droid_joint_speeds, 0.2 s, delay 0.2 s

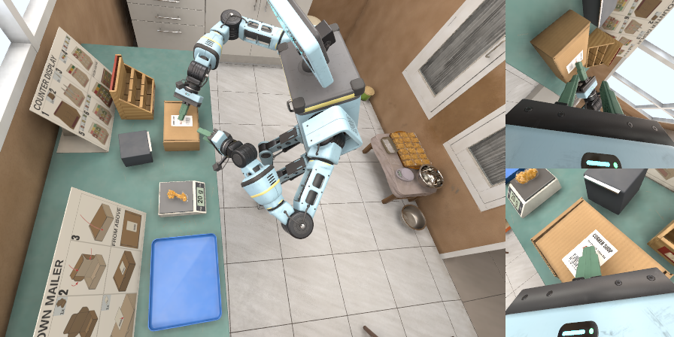R joints 118 29 -99 93 -98 36 9, 610 -4 88, 37 60 -70, 86 -51 2, 0. L joints 66 57 -35 130 -119 44 120, 520 155 183, 64 -68 -37, 44 -7 89, 40. Torso joints 382. Base. Camera 553 722 987, -22 -44 -87, -97 13 18

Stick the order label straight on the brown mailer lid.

[0.00, 0.11, -0.03, 0.33, -0.31, 0.02, 0.37, 1.00, 0.00, 0.00, 0.00, -0.01, 0.01, 0.00, -0.01, 0.63, 0.000, 0.000, 0.000, 0.00]
